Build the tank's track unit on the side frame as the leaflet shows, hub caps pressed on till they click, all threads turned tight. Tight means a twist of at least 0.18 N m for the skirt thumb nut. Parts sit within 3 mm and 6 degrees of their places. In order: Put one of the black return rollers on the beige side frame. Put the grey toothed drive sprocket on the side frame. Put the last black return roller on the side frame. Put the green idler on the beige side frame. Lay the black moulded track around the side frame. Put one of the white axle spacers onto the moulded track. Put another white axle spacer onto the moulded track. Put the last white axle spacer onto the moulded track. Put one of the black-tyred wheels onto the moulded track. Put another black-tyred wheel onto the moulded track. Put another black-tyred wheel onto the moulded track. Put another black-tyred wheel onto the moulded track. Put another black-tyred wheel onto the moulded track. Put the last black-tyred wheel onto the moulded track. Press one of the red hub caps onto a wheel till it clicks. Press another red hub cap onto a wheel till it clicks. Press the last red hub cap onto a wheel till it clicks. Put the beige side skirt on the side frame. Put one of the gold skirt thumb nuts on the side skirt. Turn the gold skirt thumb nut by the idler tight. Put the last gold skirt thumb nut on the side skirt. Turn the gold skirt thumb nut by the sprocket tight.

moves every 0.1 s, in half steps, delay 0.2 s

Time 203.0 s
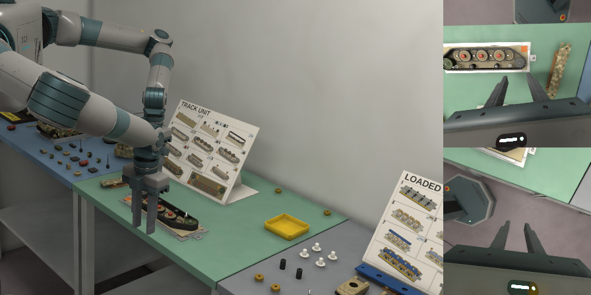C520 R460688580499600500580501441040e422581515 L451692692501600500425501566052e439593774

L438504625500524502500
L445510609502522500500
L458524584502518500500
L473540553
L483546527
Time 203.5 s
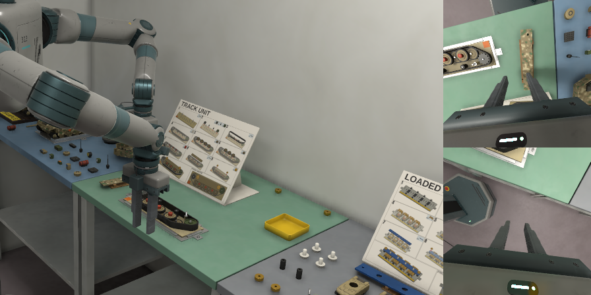C520 R460688580500600500580501441040e422581515 L439693718500600499438501578052e420590794

L493542510
L496530502
L498518500
L498508500
hold
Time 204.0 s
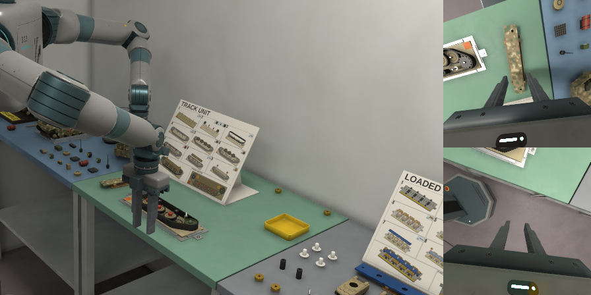C520 R461688580499600500580501441040e422581515 L436702723500600500441500580052e418593795

hold
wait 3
L498500498
hold
L498500498500502500500
hold
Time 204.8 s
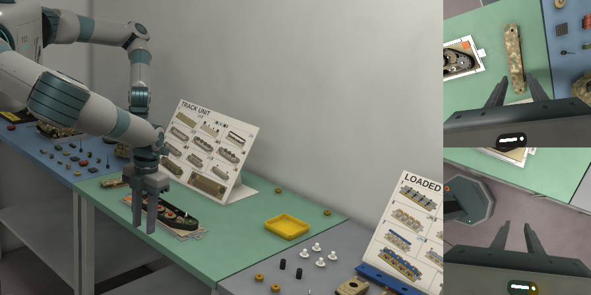C520 R460688580500600500580501441040e422581515 L436702723500600500440500580052e418594795

L498498498
hold
hold
L498512500
L496528500
L496540498e513518485
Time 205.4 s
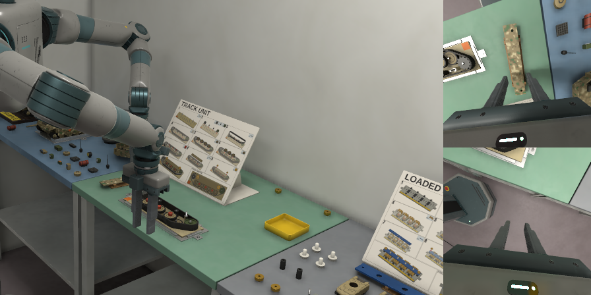C520 R460688580500600500580501441040e422581515 L436703723500600500441500581052e419594795

L498544498
L498540500
L498534500
L498520500
L498510500
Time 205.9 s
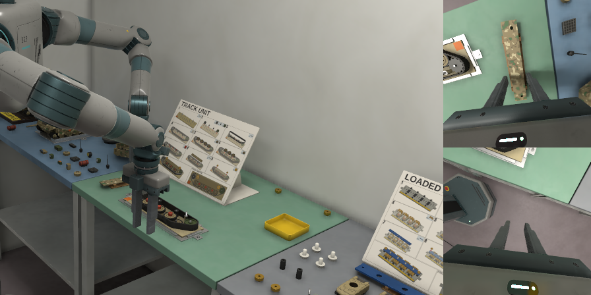C520 R460688580500600500580501441040e422581515 L436711723500600500441500581052e420598793

hold
L498500500500500500460
L498498500500500500460
L498498500500500500463
hold
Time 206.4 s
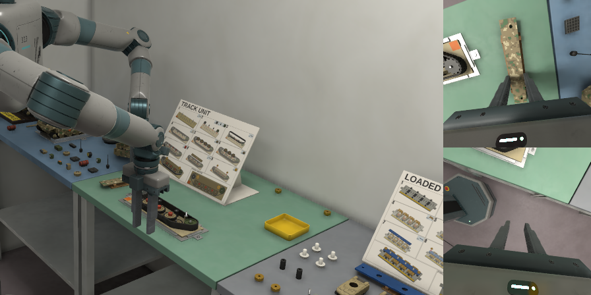C520 R460688580500600500580501441040e422581515 L436713723500600500441500581037e420599792

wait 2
L498470498
L498440498
L502416494500502500500
L505410488500508500500
L516418465500522500500
L531432440500536500500e558460455
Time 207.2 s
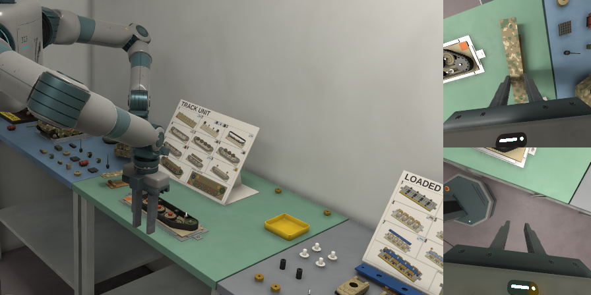C520 R460688580500600500580501441040e422581515 L436702722500600500442500582037e419594795

L548456412500552500500
L559476393502564500500
L564490383500570500500
L566494379500574500500
L564496379500574500500e586490374
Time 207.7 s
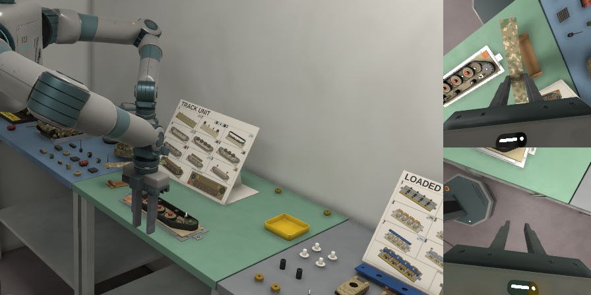C520 R461688580499600500580501441040e422581515 L446693705500600500476500597037e435588780

L564496377500574498500e578488372
L566498377498574498500e568490370
L566498377498574498500e558492373
L566498379498574500500
L566498379498572498500
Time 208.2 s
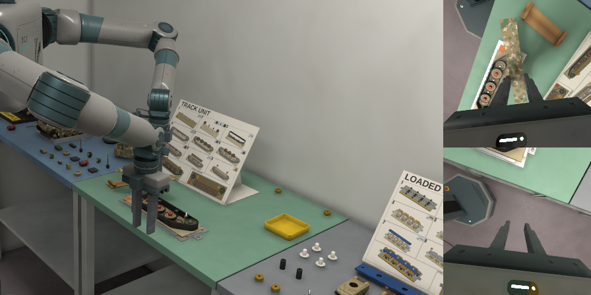C520 R460688580500600500580501441040e422581515 L461693679500600500529500596037e451586754

L560500387498568498500
L553506401500560498500
L537524430500544498500
L522538459500528498500
L509542484
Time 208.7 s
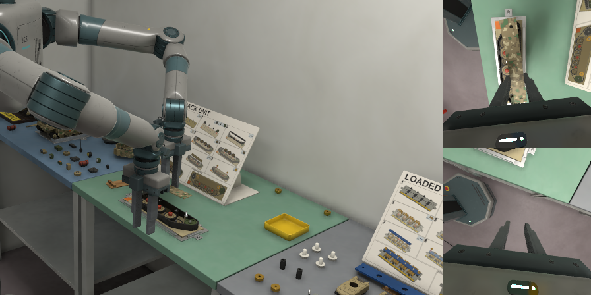C520 R460688580500600500580501441040e422581515 L473694657499600501569500573037e458587731

L502536496
L498526502
L498516502
L498508502
hold
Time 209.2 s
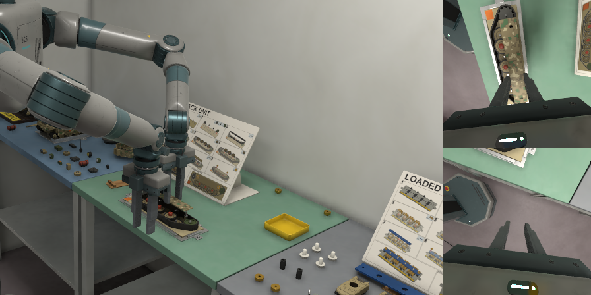C520 R460688580500600500580501441040e422581515 L475702654500600500573500568037e458592727

hold
hold
hold
hold
hold
L498498504
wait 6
L496500502
L496504502498500500500
L496508502
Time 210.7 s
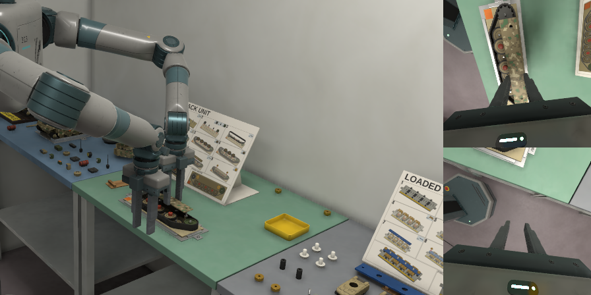C520 R460688580500600500580501441040e422581515 L475702655500600500573500569037e458593727

L498512502
L498512502
L498514502
L498516500
L498520502
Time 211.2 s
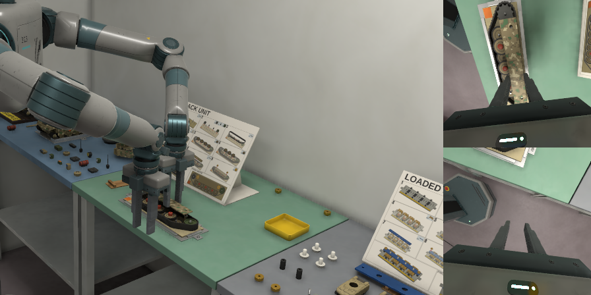C520 R460688580500600500580501441040e422581515 L475705655500600500573500569037e458595727

L498516502
L498510502
hold
hold
hold
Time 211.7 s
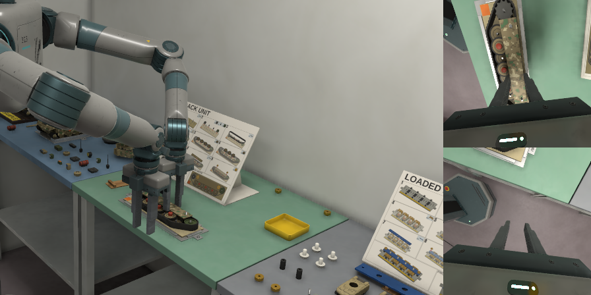C520 R460688580500600500580501441040e422581515 L475708655500600500573500569037e457597727

L498498500500500500510
L498498502500500500507
L498494502
L498472502
L498446502
L498420502
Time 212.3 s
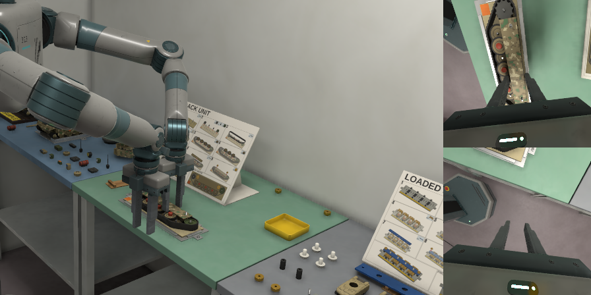C520 R460688580500600500580501441040e422581515 L475708655500600500573500568044e458596727

L498410502e507438512
L498412502
L498426502
L498450502
hold
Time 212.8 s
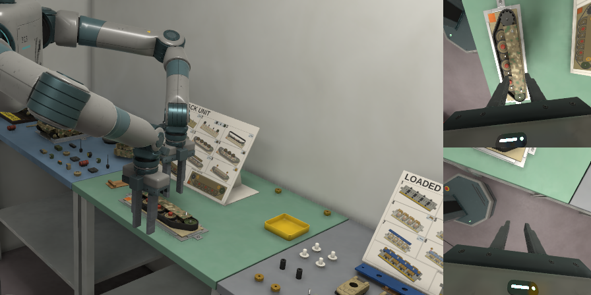C520 R460688580500600500580501441040e422581515 L475692655500600499573500569044e459585730

L498490502
hold
hold
B501498503
B503494512
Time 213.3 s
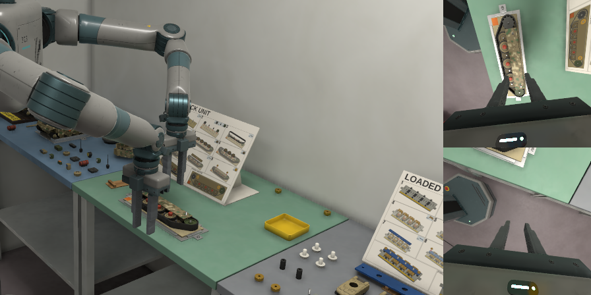C520 R460688580500600500580501441040e422581515 L475688655500600500573500569044e459583730

B507487524
B511480536
B514473547
B517468557
B520465564
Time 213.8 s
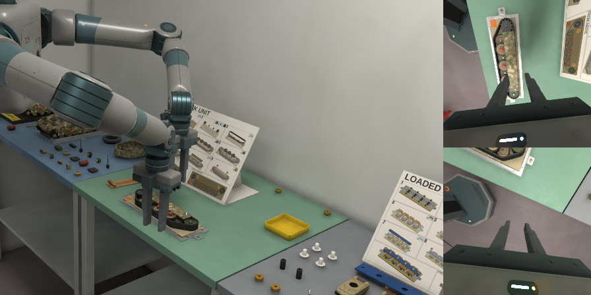C520 R472688586500600500586500449040e440581517 L478688662500600500565500576044e454583734

B522462570
B523460574
B524459576
B524460575
B522461572
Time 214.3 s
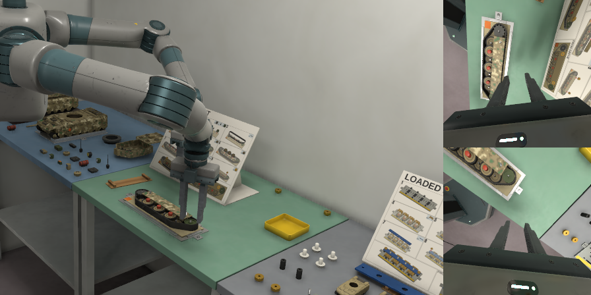C520 R497688604499600500597501474040e485581529 L483688679500600500543500590044e440583743

B520464566
R496496500500500498500 B518468559
B515473550
B512479539
B508485527
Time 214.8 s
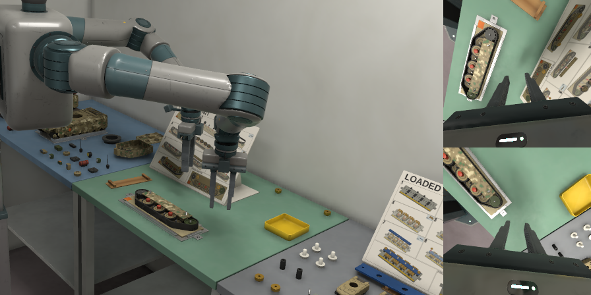C520 R515688626500600500600500498040e521580551 L483688695500600500520500598044e427583748

B504492515
B501496508
B499493511
B497485523
B495477536
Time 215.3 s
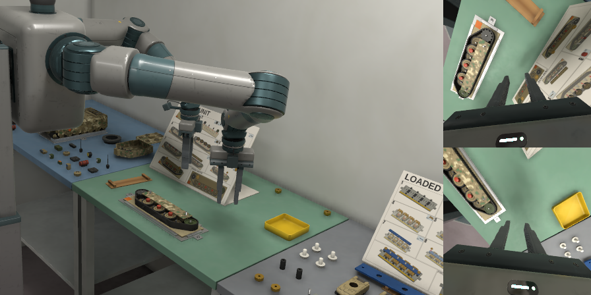C520 R518687632500600500600500505040e529580557 L482687700500600500513500599044e422583748

B495469548
B494463557
B494458565
B494455571
R496498500 B494453574
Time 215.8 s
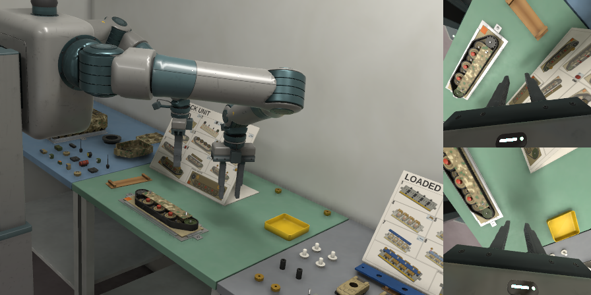C520 R520688644500600500597500523040e545580573 L472688703500600500494500600044e404583739

B493452575
B493453574
B494455571
B495459565
B495464557
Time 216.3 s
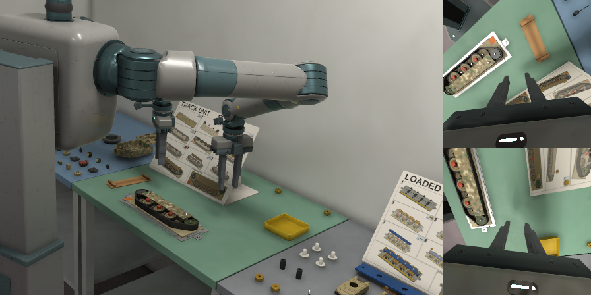C520 R518688661500600500587500549040e562581600 L456687705500600500467500594044e380583721

B495471547
B496478536
B497485524
B499493511
hold
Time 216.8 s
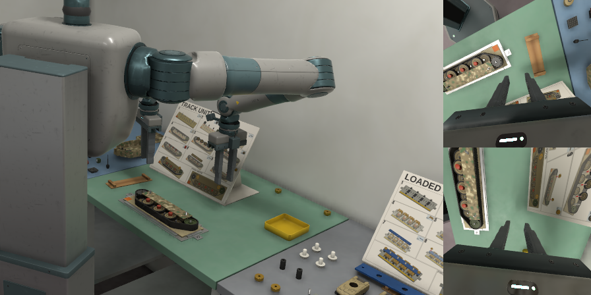C520 R515688671500600500578500563040e568580618 L446688704500600500452500588044e369583708

hold
hold
hold
hold
R532502500498480498503 L481498517500494500500
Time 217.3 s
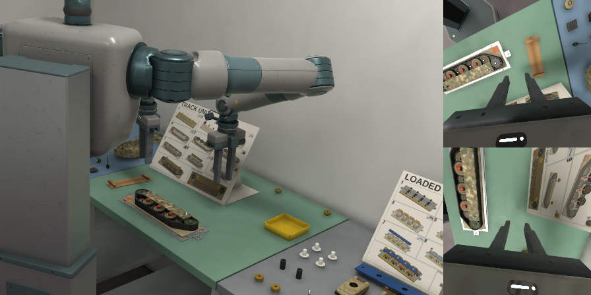C520 R515688672500600500578500563040e568581619 L446688704500600500452500588044e369583707

R566508503496460494500 L460498538500490500500
R604512507494440490500 L439498561500484500500
R627516508491428488500 L428498576500480500500
R639516509493420486500e511490479 L420498582500478500500
R645516509493418486500 L418498584500476500500
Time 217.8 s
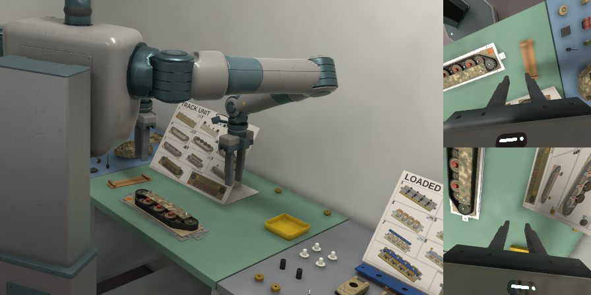C520 R530690673504600497556500583043e570580615 L438688713500600500445500584044e361583708

R647516511495416484500 L420498582500478500500
R647516513497416484500e514518465 L424498578502478500500e450498496
R649518513499414482500 L435498565502482500500
R647518513501414482500 L448498551502486500500
R647516515505414482500 L469500530
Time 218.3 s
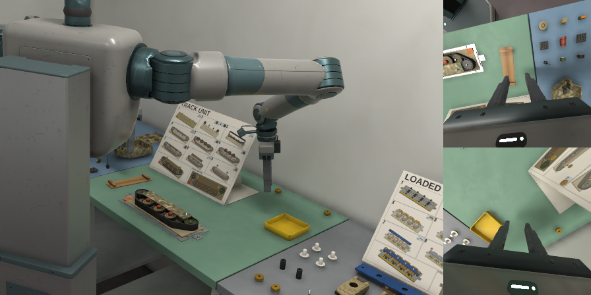C520 R560694676515599500499500600043e574581608 L422687729500600500433500574044e348582707

R645516515505416484500 L483500515
R643514515507420486500
R639514513507428488500
R633510509507446490500
R620504506506464492500
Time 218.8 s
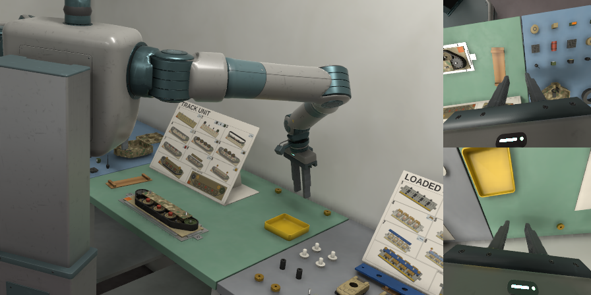C520 R591698679521597514444500583043e577584599 L418688733500600500430500572044e346582707

R598508501
R570516499
R540520500
R518520499e491516520
R504516498
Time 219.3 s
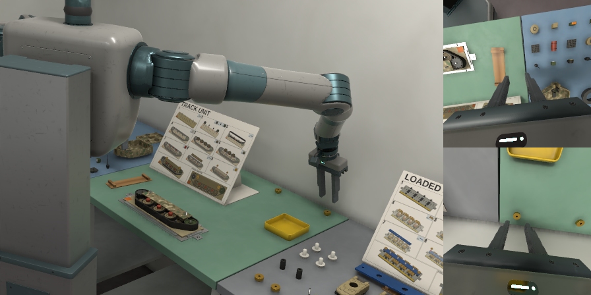C520 R610701680521596520431500573043e577588599 L418688733500600500430500572044e346582707

R500510498
hold
hold
R496498498
hold
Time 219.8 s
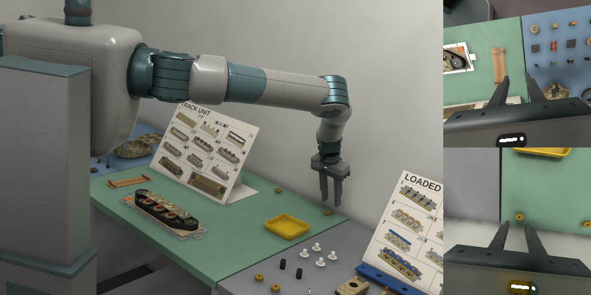C520 R611704680521596520432500573043e576589600 L418688733500600500430500572044e346582707

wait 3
R496496500
hold
hold
R494510502
R494524504
R492536504
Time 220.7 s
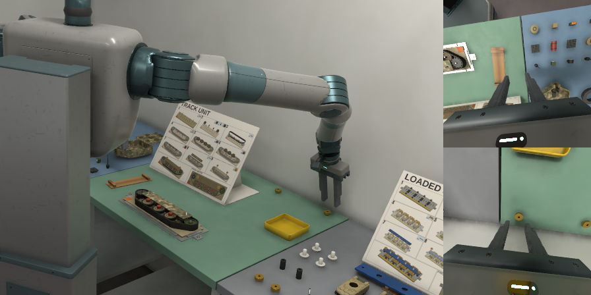C520 R611705681521596520432500573043e576590601 L418688733500600500430500572044e346582707

R496540500
R496538498
R496530498
R496518498
hold
